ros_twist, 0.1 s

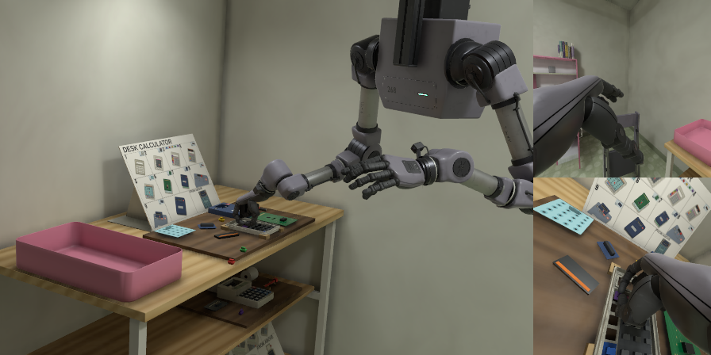R 306 -452 815, 4 2 -100, 31 -95 -1, 0, tips 15 38 108, 21 53 110, 5 45 63, -12 42 56, -28 40 51. L 436 250 1125, 61 -53 -59, -79 -33 -52, 96, tips 15 12 123, 26 -105 124, 5 -106 125, -16 -106 122, -40 -102 103. Base. Camera 1343 1330 1433, -52 -83 -21, -86 51 7

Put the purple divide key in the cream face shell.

right_twist: {linear: {x: -0.006, y: 0.001, z: -0.012}, angular: {x: 0.00, y: 0.00, z: 0.00}}
right_gripper: {position: 0.000}
right_thumb: {thumb_x: 0.000, thumb_y: 0.000, thumb_z: 0.000}
right_index: {index_x: 0.000, index_y: 0.000, index_z: 0.000}
right_middle: {middle_x: 0.000, middle_y: 0.000, middle_z: 0.000}
right_ring: {ring_x: 0.000, ring_y: 0.000, ring_z: 0.000}
right_little: {little_x: 0.000, little_y: 0.000, little_z: 0.000}
left_twist: {linear: {x: 0.000, y: 0.000, z: 0.000}, angular: {x: 0.00, y: 0.00, z: 0.00}}
left_gripper: {position: 0.096}
left_thumb: {thumb_x: 0.000, thumb_y: 0.000, thumb_z: 0.000}
left_index: {index_x: 0.000, index_y: 0.000, index_z: 0.000}
left_middle: {middle_x: 0.000, middle_y: 0.000, middle_z: 0.000}
left_ring: {ring_x: 0.000, ring_y: 0.000, ring_z: 0.000}
left_little: {little_x: 0.000, little_y: 0.000, little_z: 0.000}
cmd_vel: {linear: {x: 0.000, y: 0.000}, angular: {z: 0.00}}
